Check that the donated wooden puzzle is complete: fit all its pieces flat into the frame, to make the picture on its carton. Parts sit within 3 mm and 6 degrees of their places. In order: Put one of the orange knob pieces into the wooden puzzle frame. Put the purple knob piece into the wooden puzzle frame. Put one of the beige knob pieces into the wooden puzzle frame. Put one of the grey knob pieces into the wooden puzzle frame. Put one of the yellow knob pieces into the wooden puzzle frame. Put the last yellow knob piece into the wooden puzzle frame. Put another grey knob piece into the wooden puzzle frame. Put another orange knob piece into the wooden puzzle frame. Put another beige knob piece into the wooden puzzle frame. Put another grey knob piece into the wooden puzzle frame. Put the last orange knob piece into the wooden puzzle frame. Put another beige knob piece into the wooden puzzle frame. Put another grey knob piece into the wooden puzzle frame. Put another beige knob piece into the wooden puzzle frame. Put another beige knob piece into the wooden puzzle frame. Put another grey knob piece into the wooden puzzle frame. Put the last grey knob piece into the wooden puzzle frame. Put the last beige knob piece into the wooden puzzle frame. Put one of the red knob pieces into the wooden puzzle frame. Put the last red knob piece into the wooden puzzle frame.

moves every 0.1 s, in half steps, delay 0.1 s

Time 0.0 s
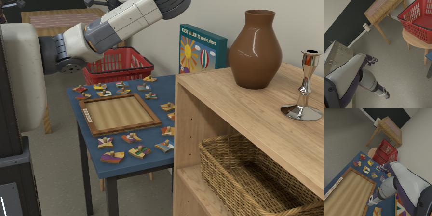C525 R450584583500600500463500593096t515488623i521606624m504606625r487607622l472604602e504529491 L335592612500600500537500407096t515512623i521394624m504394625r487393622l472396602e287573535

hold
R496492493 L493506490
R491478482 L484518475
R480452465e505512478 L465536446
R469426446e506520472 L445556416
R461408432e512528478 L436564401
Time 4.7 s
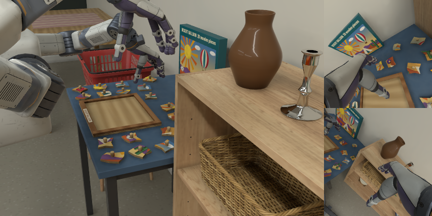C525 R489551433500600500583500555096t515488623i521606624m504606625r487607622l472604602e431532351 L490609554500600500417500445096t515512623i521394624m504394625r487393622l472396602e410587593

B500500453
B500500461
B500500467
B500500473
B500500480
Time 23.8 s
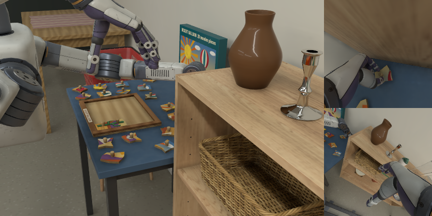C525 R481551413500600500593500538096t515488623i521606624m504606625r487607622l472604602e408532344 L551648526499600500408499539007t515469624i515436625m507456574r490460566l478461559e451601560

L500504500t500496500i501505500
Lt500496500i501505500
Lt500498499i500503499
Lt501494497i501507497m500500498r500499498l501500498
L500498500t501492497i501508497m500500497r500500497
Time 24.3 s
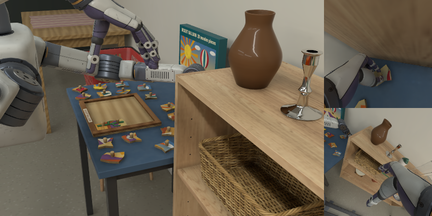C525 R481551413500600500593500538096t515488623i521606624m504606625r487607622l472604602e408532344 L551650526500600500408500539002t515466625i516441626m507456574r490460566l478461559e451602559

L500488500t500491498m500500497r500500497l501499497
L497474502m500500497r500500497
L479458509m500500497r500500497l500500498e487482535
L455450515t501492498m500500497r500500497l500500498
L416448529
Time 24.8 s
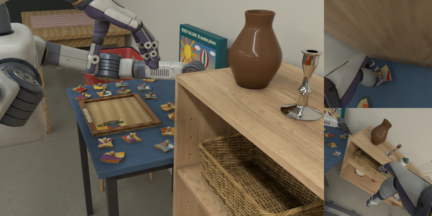C525 R481551413500600500593500538096t515488623i521606624m504606625r487607622l472604602e408532344 L550646527500600500408500539001t515465624i516442625m507456569r490460561l479460556e450600562

L383456540500502500500m500500497r500500497l500499498
L366472547500514500500
L365488545498534501500m500500497r500499498l500499498
L370500542499564503500
L374502541499588503500m500499498r499499499l500499498
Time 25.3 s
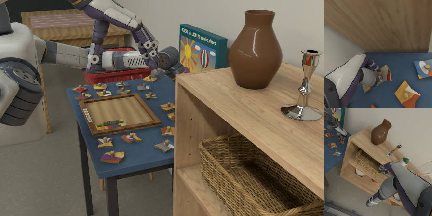C525 R480551413500600500593500538096t515488623i521606624m504606625r487607622l472604602e408532344 L524637535501600501412500547001t515465624i516442625m507456565r491460558l479459553e431601584

L382500539499602503500
L388500537497608502500
L396500534497608502500r500498499
L400500534498610501500
L406500532499610503500e501488504
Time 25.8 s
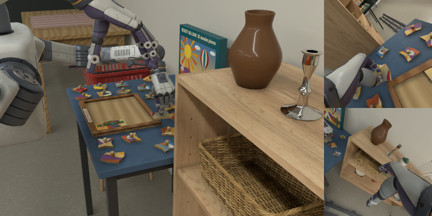C525 R481551413500600500593500538096t515488623i521606624m504606625r487607622l472604602e408532344 L496637544501600501470500595001t515465624i516442625m507455563r490458556l478458551e416601593

L414498530499610503500e510486501
L424500526499608503500e518484498
L433500522499608503500e523468499
L447506518499602503500e528446503
L461512513499592503500e531432504
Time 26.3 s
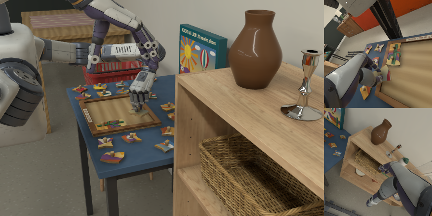C525 R481551413500600500593500538096t515488623i521606624m504606625r487607622l472604602e408532344 L476637551501600500554499584001t515465624i516442625m507455563r490457556l478458551e417598594

L475524509499570503500e531444499
L488530503499546503500e521468496
L496530501500522500500e514484496
L498524501500510500500e508490497
L500514500e506492498
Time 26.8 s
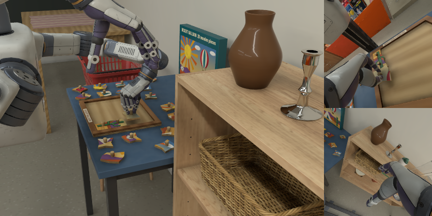C525 R481551413500600500593500538096t515488623i521606624m504606625r487607622l472604602e408532344 L471642552500600500588500547001t515465624i516442625m507455563r490457556l478458551e423587594

Le502498499
hold
hold
hold
L501500502500496500500
L503502501500492500500
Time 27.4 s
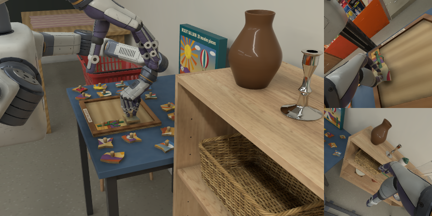C525 R481551413500600500593500538096t515488623i521606624m504606625r487607622l472604602e408531344 L470644552500600500589500546001t515465624i516442625m507455563r490457556l478458551e423586594

L503508501
L500514500
L497514495
L495512492
L496510493
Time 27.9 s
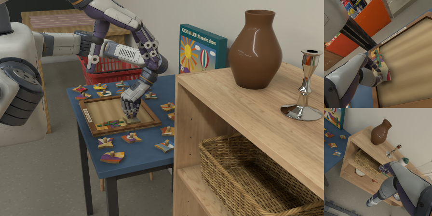C525 R481551413500600500593500538096t515488623i521606624m504606625r487607622l472604602e408532344 L471646552500600500587500549001t515465624i516442625m507455563r490457556l478458551e423587594

L498510497
hold
L500502500t502492497
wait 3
Lt501496499i501504499
L500500500t500500501i500500501
L500498500t500502500i500498500
Lt500504500i499496500
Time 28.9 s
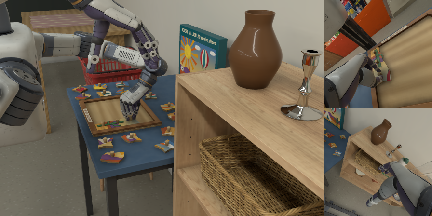C525 R481551413500600500593500538096t515488623i521606624m504606625r487607622l472604602e408531344 L470648551500600500587500549003t515466624i516441626m507455563r490457556l478458551e423588594

L500498500t500507499i499492499m500500502r500501502l500501501
L500494500m500499504r500500504l501503503
L500482500t500504500m499500505r500501503l500501504
L500468500500498500500i500499500m500503505r500502506l500501503
L502458499500486500500m500503505r500502505l500499504
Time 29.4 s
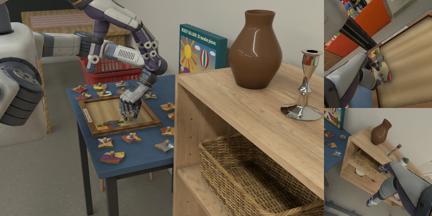C525 R481551413500600500593500538096t515488623i521606624m504606625r487607622l472604602e408532344 L470646551500600500587500549014t515473624i515433625m507455567r490458559l478460554e423588594

L504456495500468500500m500501504r500501505l501501504
L512464485500440500500r500500502l501501504e473488517
L521474474500416500500m500499502r500500502e465492520
L535488458500400500500r500500501e470494517
L544494443500396500500m500499502
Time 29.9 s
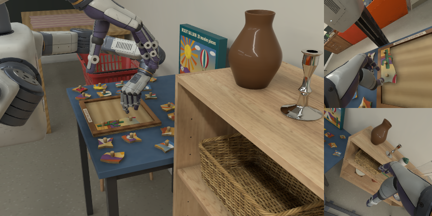C525 R481551413500600500593500538096t515488623i521606624m504606625r487607622l472604602e408532344 L472638549500600500566500575014t515474624i515432625m507457573r490460566l479461559e418585597

L556500428500400500500
L566500414499412498500
L578500399499434498500e546504475
L585502389499456498500e574502456
L589516384499478498500e594508436
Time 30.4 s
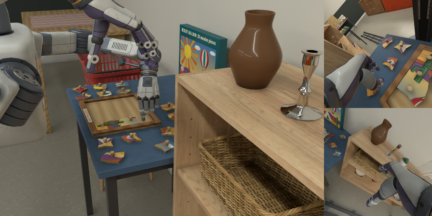C525 R480551413500600500593500538096t515488623i521606624m504606625r487607622l472604602e408532344 L486637532499600501498499600014t515474624i515433625m507456574r490460566l479461560e419585597

L587532388e596520423
L568540410e578522430
L546536439
L524524470
L508510487
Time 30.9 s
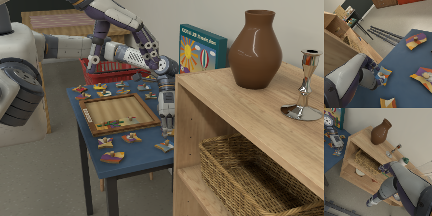C525 R481551412500600500593500538096t515488623i521606624m504606625r487607622l472604602e408532344 L503643510499600500488500599014t515474624i515433625m507456574r490460566l479461560e439589582

hold
hold
hold
hold
L500518500t500496500i500504500
L500532500
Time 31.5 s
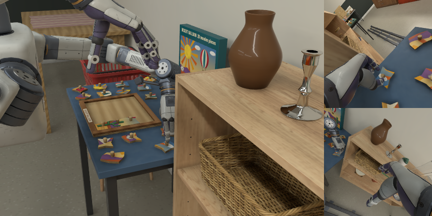C525 R481551413500600500593500538096t515488623i521606624m504606625r487607622l472604602e408532344 L504644508500600500488500599014t515474624i515433625m507456574r490460566l479461560e440589580

L500534500t500496500i500504500
L500522500t500497500i500505500
Lt500497500
Lt500497500i501505500
Lt500496500i501505500
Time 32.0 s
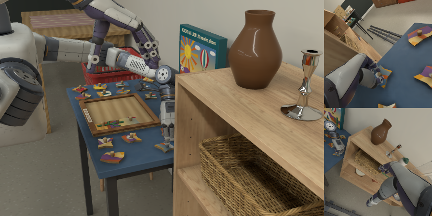C525 R481551413500600500593500538096t515488623i521606624m504606625r487607622l472604602e408532344 L504650508500600500488500599005t515468624i515439625m507456574r490460566l479461560e439592580

Li501505500
Lt500499499i500503499
L500498500t500494498i501506497m500501498r500500498l500499498
L500488500t500492497i501508497m500500497r500500497l501500497
L499474503i501507498m500500497r500500497l501500497
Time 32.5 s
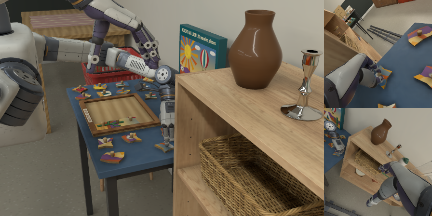C525 R481551413500600500593500538096t515488623i521606624m504606625r487607622l472604602e408532344 L504650508500600500488500599002t515467624i516443625m507456574r490460566l479461559e439592580

L491458520t501492498i501507498m500500497r500500497l501500497
L481450544m500500497r500500497
L466450584m500500497r500500497l500500498e444470558
L452456617m500500497r500500497l500500498e424468571
L444472637500504500500e408478572
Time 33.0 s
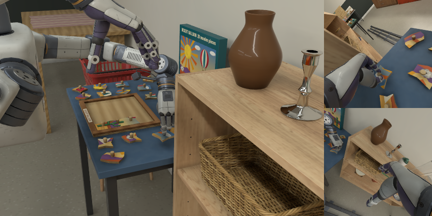C525 R481551412500600500593500538096t515488623i521606624m504606625r487607622l472604602e408532344 L501640516500600500488500599001t515466624i516443625m507456569r490460561l479461555e435588586

L440488642500508500500m500500497r500499497l500499498e409488562
L440498642501516502500e415494549
L440502639499524503500m500500497e424496538
L442500638499528503500m500500497r499499499l500499499e439494528
L442502638498530501500e442492524
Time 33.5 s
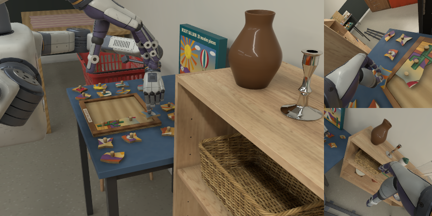C525 R481551413500600500593500538096t515488623i521606624m504606625r487607622l472604602e408532344 L487637549500600500497500600001t515466624i516443625m507456565r490459557l479460552e414585599

L446508633500528500500e454492518
L450516621501526502500m500499500r500498499l500499499
L462526589501518502500
L474534560501512502500
L488532529501506502500
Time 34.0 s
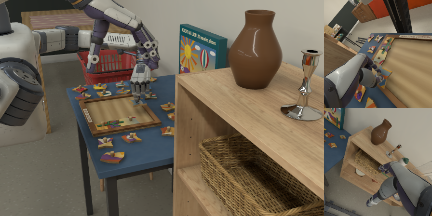C525 R481551413500600500593500538096t515488623i521606624m504606625r487607622l472604602e408532344 L474639578500600499518501598002t515466624i516443625m507455563r490457556l478458551e403584603

L496526512
hold
hold
hold
hold
hold
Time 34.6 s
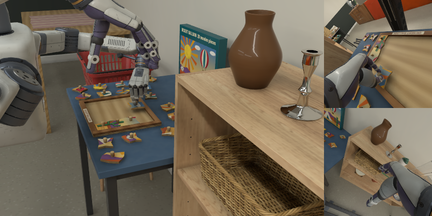C525 R481551413500600500593500538096t515488623i521606624m504606625r487607622l472604602e408532344 L473644581500600500520500598002t515466624i516443625m507455563r490457556l478458550e403585603

L502500499
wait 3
L500502500500498500500
L499504498500496500500
L497510499
L500514500
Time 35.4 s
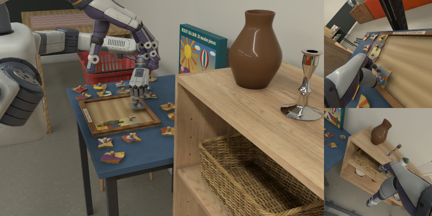C525 R481551413500600500593500538096t515488623i521606624m504606625r487607622l472604602e408532344 L473644581500600500519500598002t515466624i516443625m507455563r490457556l478458550e402585603

L504514502
L507512503
L504510502
L503510501t502493498
hold
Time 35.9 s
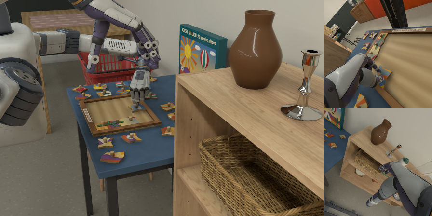C525 R481551413500600500593500538096t515488623i521606624m504606625r487607622l472604602e408532344 L474647581500600500518500598002t515466624i516443625m507455563r490457556l478458550e403587603

L500504500
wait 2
L500502500t501496499i501504499
L500500500t501500500i500500501
Lt500502500i500498500
Lt500504500i499496499
L500498500t500508500i499491499m500500502r500501502l500501501
L500494500t500506500m500501506r500503504l501502505
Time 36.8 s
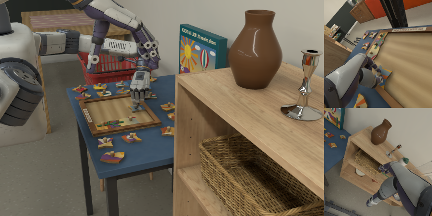C525 R481551413500600500593500538096t515488623i521606624m504606625r487607622l472604602e408532344 L474648581500600500518500598005t516468624i516441625m507455563r490457556l478458550e403587603

L500480500t499503500m500501504r500501505l500501504
L504468499500498500500m500502505r500501503l500500504
L521458503500490500500m499501504r500500502l501501504
L544456509500478500500m499501504r500500502e524478496
L587462520500460500500r500500502l501501503
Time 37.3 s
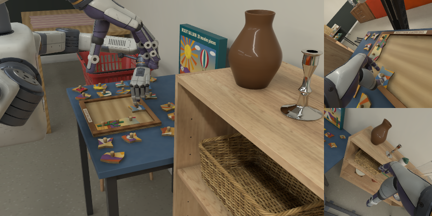C525 R481551413500600500593500538096t515488623i521606624m504606625r487607622l472604602e408532344 L475643582500600500516500599014t515474624i515432625m507457570r490459561l478460556e404585603

L620474527500444500500m500500502r500500502
L633502528500438500500m500499502r500500502
L623526527502440499500r500500502
L592538521502454499500
L562536514502470499500
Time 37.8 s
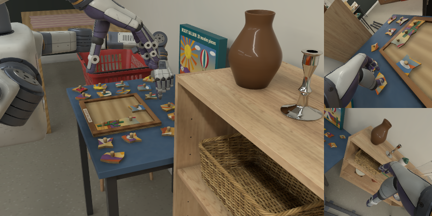C525 R481551413500600500593500538096t515488623i521606624m504606625r487607622l472604602e408532344 L500639587499600499476500597014t515474624i515432625m506457573r490459565l479461559e419585597

L532522508502486499500
hold
hold
hold
hold
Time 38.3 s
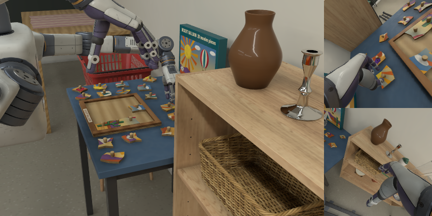C525 R481551413500600500593500538096t515488623i521606624m504606625r487607622l472604602e408532344 L508644589499600500463500593014t515474624i515432625m506457574r490459565l479461559e426587593

L499518498t500496500i500504500
L499532498e498508497
L499534498t500496500i500504500
L501520502t500496500i500504500
L500510500i500504500
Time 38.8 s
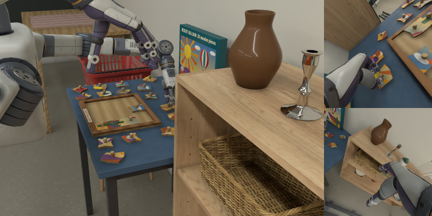C525 R481551413500600500593500538096t515488623i521606624m504606625r487607622l472604602e408532344 L508648589499600500463500593009t515470624i515436625m506457574r490459565l479461559e426588592

Lt500497500i500505500
Lt500496500i500505500
Li501505500
Lt500499500i500502500
L501498502t500496499i501506498m500500499l500500499
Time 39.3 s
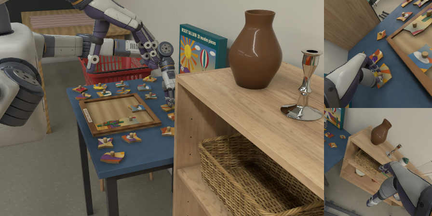C525 R481551413500600500593500538096t515488623i521606624m504606625r487607622l472604602e408532344 L508650589500600500463500593002t515466625i516441626m506457574r490459565l479461559e426589592

L501488502t501492497i502509496m500500497r500500497l500500497
L497474502i501508497
L481458503t501490497i501508497m500500497r500500497l501499497
L458450508500502500500m500500497r500500497l501499498
L420450516500506500500m500500497l501499498
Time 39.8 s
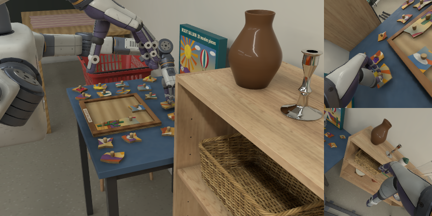C525 R481551413500600500593500538096t515488623i521606624m504606625r487607622l472604602e408532344 L507645589500600500463500593001t515466624i516443625m506456571r490459562l479461556e424587593

L388456525500510500500m500500497r500500497l500500498e390476555
L367472530500510500500e372476553
L362488530498510501500m500500497r500499497l500500498
L364498529498512501500
L368502529498512501500m500500497l500499498
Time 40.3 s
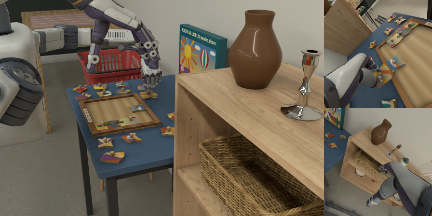C525 R481551413500600500593500538096t515488623i521606624m504606625r487607622l472604602e408532344 L482637595500600501469499595001t515465624i516443625m506456567r490459558l479460553e399582605

L374508527498512501500r499499499
L384514523498510501500
L412524519m500499499r500499499l500499499
L442532514498504501500
L473532506
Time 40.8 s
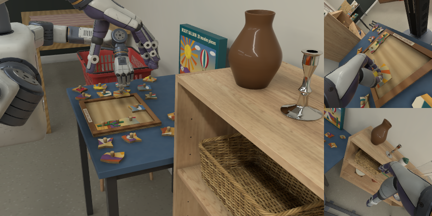C525 R480551413500600500593500538096t515488623i521606624m504606625r487607622l472604602e408532344 L454639600501600501477500597001t515465624i516442625m506456564r490458556l478459551e374579607

L491524501
L500514500
hold
hold
hold
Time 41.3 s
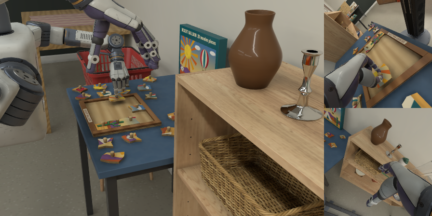C525 R481551413500600500593500538096t515488623i521606624m504606625r487607622l472604602e408532344 L451644601500600500478500598001t515465624i516442625m506455563r490457556l478458551e373580607

L500502500500498500500
L501504502500494500500
L501510502
L499514503
L498516504
L499512506
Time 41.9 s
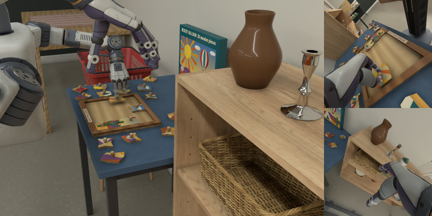C525 R481551413500600500593500538096t515488623i521606624m504606625r487607622l472604602e408532344 L451646601500600500475500597001t515465624i516442625m506455563r490457556l478458551e372581607

L498510504
L498508501
L500506500
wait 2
L500502500t501495499i501504499
L500500500t499500500i500500501
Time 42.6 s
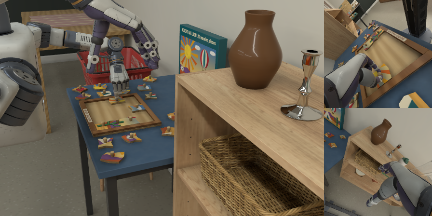C525 R481551413500600500593500538096t515488623i521606624m504606625r487607622l472604602e408532344 L450648602500600500475500597002t515466624i516442625m506455563r490457556l478458551e373581607

Lt500502500i500498500
L500500500t500504500i499496500
L500498500t500507500i499492499m500500502r500501502l500501501
L500494500m500499504r500503503l501502505
L500482500m500500505r500502506l500501504
L500468500500498500500m500501506r500501504l501502504
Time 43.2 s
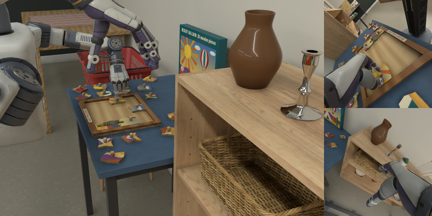C525 R481551413500600500593500538096t515488623i521606624m504606625r487607622l472604602e408532344 L450647602500600500475500597014t515473624i515434625m506455566r490460559l478460554e373581607

L502456503500486500500l500501504
L503454508500468500500m500500502r500500502l501501504
L509464521500438500500m500500502r500500502l500500502
L516474535500414500500m500500502r500500502l500500502
L523486550500398500500m500500502r500500502l500500501
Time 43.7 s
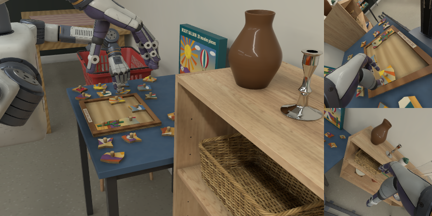C525 R481551413500600500593500538096t515488623i521606624m504606625r487607622l472604602e408532344 L452638604500600500450500587014t515474624i515433625m507456572r490460564l479461559e367578606

L528494561500394500500m500500502r500500502
L533500569502396499500
L537500579502394499500
L540500584502394499500
L543500591502394499500e518500505
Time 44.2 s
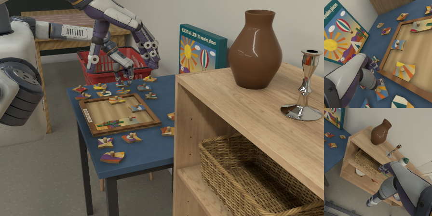C525 R481551413500600500593500538096t515488623i521606624m504606625r487607622l472604602e408532344 L459637620499600500402499520014t515474624i515433625m507456574r490460566l478461560e359575605

L547500598502394499500e537504509
L551500603502396499500e557508511
L554500608502402499500
L555500614503410501500
L556502619503432501500
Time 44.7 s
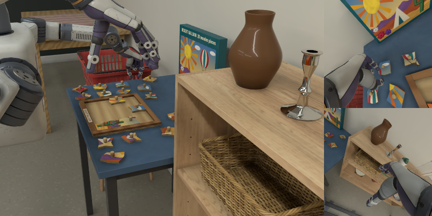C525 R481551413500600500593500538096t515488623i521606624m504606625r487607622l472604602e408532344 L470637644500600498419499441014t515474624i515433625m507456574r490460566l478461560e369576607

L558504622503454501500
L554514613503476501500
L549526601
L538534580
L528534561
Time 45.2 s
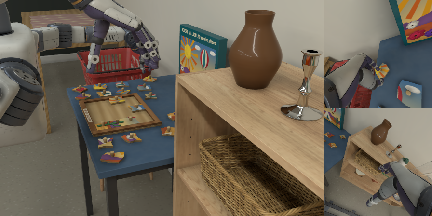C525 R481551413500600500593500538096t515488623i521606624m504606625r487607622l472604602e408532344 L482640670500600499439499421014t515474624i515433625m507456574r490460566l478461560e395582606

L517528537
L509516518
hold
hold
hold
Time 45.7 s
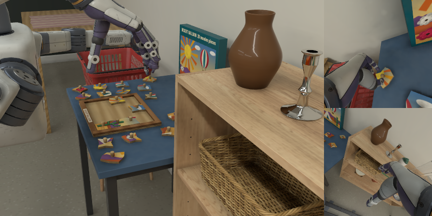C525 R481551413500600500593500538096t515488623i521606624m504606625r487607622l472604602e408532344 L485644676500600499439500421014t515474624i515433625m507456574r490460566l478461560e410585601

L499518503t500495500i500504500
L499532503
L500534500t500495500
L502522499t500496500i500504500
L500510500t500496500
